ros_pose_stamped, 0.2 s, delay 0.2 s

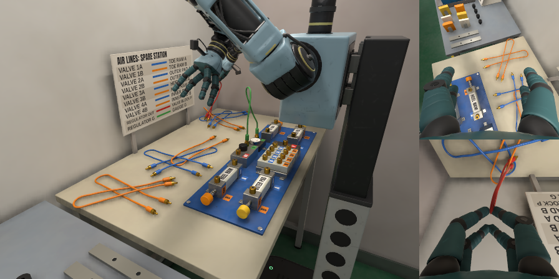R 626 -457 230, 62 0 -79, 0 100 0, 1, tips 18 -7 132, 19 11 132, -19 4 132, -19 -5 132. L 346 201 314, 22 60 -77, 94 -35 0, 112, tips 19 66 131, 19 -66 131, -19 -66 131, -19 66 131. Base. Camera -71 815 495, 46 -79 -40, -86 -50 -2
right_pose: {position: {x: 0.6263, y: -0.4567, z: 0.2302}, orientation: {x: 0.000, y: 0.945, z: -0.002, w: 0.328}}
right_gripper: {position: 0.0009}
right_thumb: {thumb_x: 0.0183, thumb_y: -0.0065, thumb_z: 0.1318}
right_index: {index_x: 0.0186, index_y: 0.0106, index_z: 0.1318}
right_middle: {middle_x: -0.0186, middle_y: 0.0043, middle_z: 0.1321}
right_ring: {ring_x: -0.0186, ring_y: -0.0046, ring_z: 0.1321}
left_pose: {position: {x: 0.3461, y: 0.2009, z: 0.3143}, orientation: {x: -0.771, y: -0.537, z: -0.281, w: 0.196}}
left_gripper: {position: 0.1117}
left_thumb: {thumb_x: 0.0186, thumb_y: 0.0661, thumb_z: 0.1311}
left_index: {index_x: 0.0186, index_y: -0.0661, index_z: 0.1310}
left_middle: {middle_x: -0.0186, middle_y: -0.0661, middle_z: 0.1310}
left_ring: {ring_x: -0.0186, ring_y: 0.0661, ring_z: 0.1310}
base: {forward: 0.0000, left: 0.0000, turn_left: 0.000}

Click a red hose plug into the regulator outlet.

right_pose: {position: {x: 0.6203, y: -0.4049, z: 0.2521}, orientation: {x: 0.000, y: 0.945, z: 0.001, w: 0.327}}
right_gripper: {position: 0.0000}
right_thumb: {thumb_x: 0.0186, thumb_y: 0.0272, thumb_z: 0.1060}
right_index: {index_x: 0.0186, index_y: -0.0374, index_z: 0.0890}
right_middle: {middle_x: -0.0186, middle_y: -0.0408, middle_z: 0.0865}
right_ring: {ring_x: -0.0186, ring_y: 0.0407, ring_z: 0.0874}
left_pose: {position: {x: 0.3462, y: 0.2009, z: 0.3143}, orientation: {x: -0.771, y: -0.537, z: -0.281, w: 0.195}}
base: {forward: 0.0000, left: -0.0001, turn_left: 0.000}
